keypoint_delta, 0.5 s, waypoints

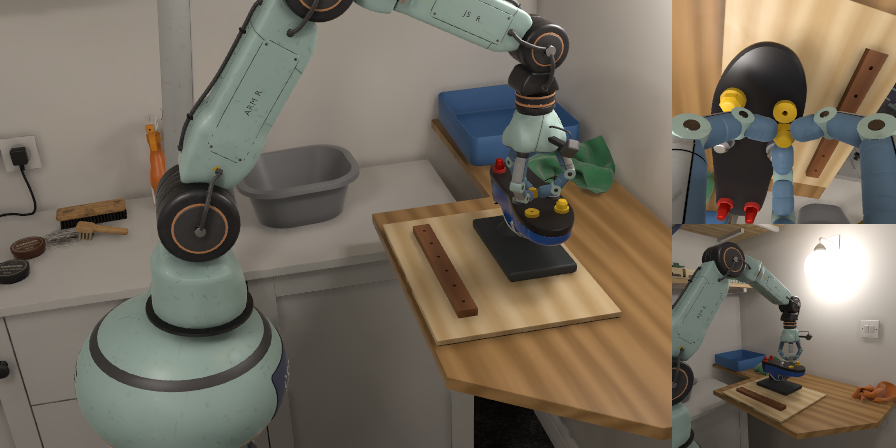R 269 619 1236, 1 100 0, -99 1 11, 13, tips 0 -14 132, 13 7 131, -13 6 132. Base. Camera 1690, -3 46 89, 100 7 0

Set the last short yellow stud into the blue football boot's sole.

R499513497488500502513500499t500502499i497498498m503498498
